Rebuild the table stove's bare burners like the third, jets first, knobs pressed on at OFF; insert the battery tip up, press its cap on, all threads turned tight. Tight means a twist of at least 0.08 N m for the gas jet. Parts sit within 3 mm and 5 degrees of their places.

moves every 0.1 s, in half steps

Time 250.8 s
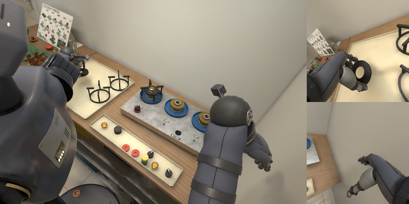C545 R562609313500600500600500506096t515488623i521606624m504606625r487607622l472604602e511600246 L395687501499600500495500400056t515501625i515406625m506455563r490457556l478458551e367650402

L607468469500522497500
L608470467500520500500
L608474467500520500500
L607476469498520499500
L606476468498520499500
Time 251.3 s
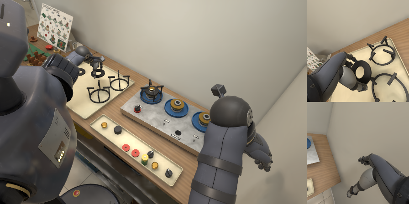C545 R562609313500600500600500506096t515488623i521606624m504606625r487607622l472604602e511600246 L424680492499600500476500403056t515501625i515406625m506455563r490457556l478458551e371652406

L605476465498518499500
L606478463500518500500
L606480463500518500500
L605482462498518499500
L606482461498518499500
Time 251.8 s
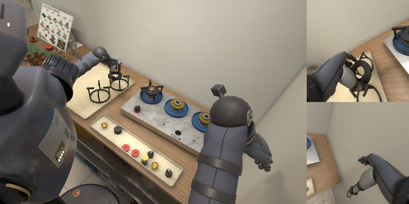C545 R562609313500600500600500506096t515488623i521606624m504606625r487607622l472604602e511600246 L454675482499600500460500408056t515501625i515406625m506455563r490457556l478458551e380654416

L606484461500518500500e545498547
L605484459501518498500e546494548
L604484457500518497500
L604484457498518499500
L604486457500518500500
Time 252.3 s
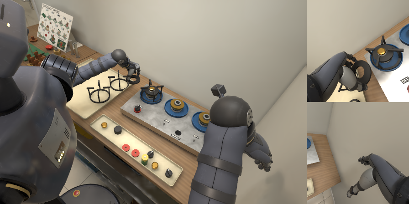C545 R562609313500600500600500506096t515488623i521606624m504606625r487607622l472604602e511601246 L483671470499600500445500417056t515501625i515406625m506455563r490457556l478458551e395653429

L604488454500518500500
L602488453498518499500
L602488453498518499500
L601488451500518497500
L602490450500518497500
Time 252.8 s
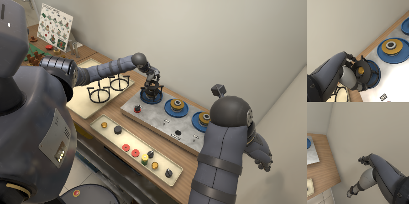C545 R562609313500600500600500506096t515488623i521606624m504606625r487607622l472604602e511601246 L511668457500600500431500427056t515501625i515406625m506455563r490457556l478458551e417649439

L603492448498518499500
L603492448500520500500t501484501
L603494448500520497500
L601496447500520497500
L603498445498520499500
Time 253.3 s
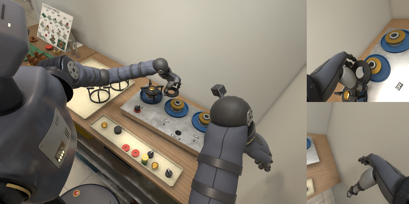C545 R562609313500600500600500506096t515488623i521606624m504606625r487607622l472604602e511601246 L539667443499600500419499441056t516501625i515406625m506455563r490457556l478458551e442648438

L603498445498522499500
L604500444500522497500
L602504443500522497500
L601510444500524497500
L601514444500524497500
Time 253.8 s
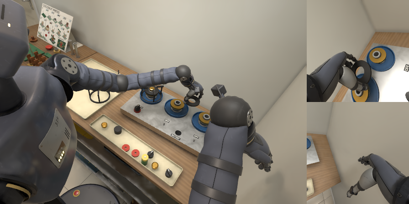C545 R562609313500600500600500506096t515488623i521606624m504606625r487607622l472604602e511601246 L567669429499600500409499459056t516501625i515406625m506455563r490457556l478458551e467646427

L598522444498524499500
L591530447498524499500
L574542456500520497500
L553548467500512497500
L527546481500506497500
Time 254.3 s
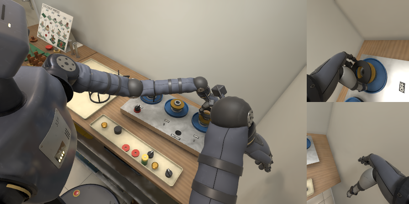C545 R563609312500600500600500506096t515488623i521606624m504606625r487607622l472604602e511601246 L587679418499600500403499474056t516501625i515406625m506455563r490457556l478458551e484640413

L510536490
L501520496
L500506497
hold
hold
hold
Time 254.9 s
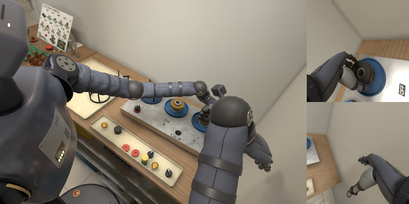C545 R562609313500600500600500506096t515488623i521606624m504606625r487607622l472604602e511601246 L588683417500600500403500475056t516501625i515406625m506455563r490457556l478458551e484641411

L498498499
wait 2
L499500502
L500504503
L500512500
L501516498
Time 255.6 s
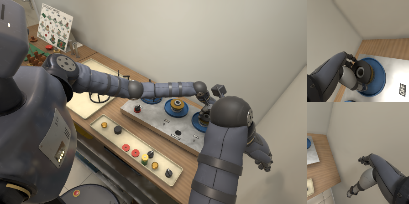C545 R562609313500600500600500506096t515488623i521606624m504606625r487607622l472604602e511601246 L588684417500600500403500475056t516501625i515406625m506455563r490457556l478458551e484641411

L498514499
L498508499
hold
L500500500
hold
hold
